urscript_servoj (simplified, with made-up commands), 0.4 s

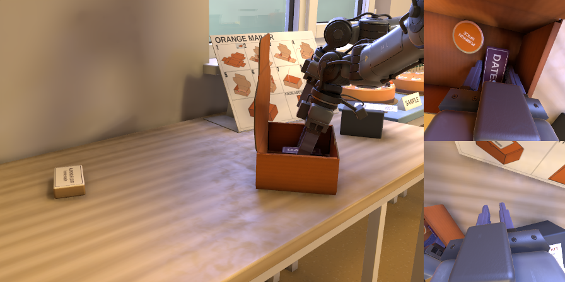R joints 0 17 -63 105 50 -75 13, 334 -46 870, 37 1 -93, 2 -100 0, 24. L joints -13 30 -54 106 33 -68 47, 263 161 801, 29 10 -95, 33 -94 0, 54. Torso joints 658. Base. Camera -45 1089 1133, 49 -82 -30, -86 -51 0
right: servoj([-0.0025, 0.2955, -1.0946, 1.8339, 0.8705, -1.3054, 0.2321])
right: rq_move(190)
left: servoj([-0.2329, 0.5158, -0.9390, 1.8555, 0.5803, -1.1807, 0.8165])
left: rq_move(108)
set_torso([0.658])
set_base([0.000, 0.000, 0.0000])

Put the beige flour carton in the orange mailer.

right: servoj([-0.0028, 0.2955, -1.0936, 1.8342, 0.8697, -1.3053, 0.2319])
left: servoj([-0.0722, 0.6559, -1.1630, 2.0751, 0.8213, -1.3827, 0.7702])
set_base([0.000, 0.000, 0.0001])
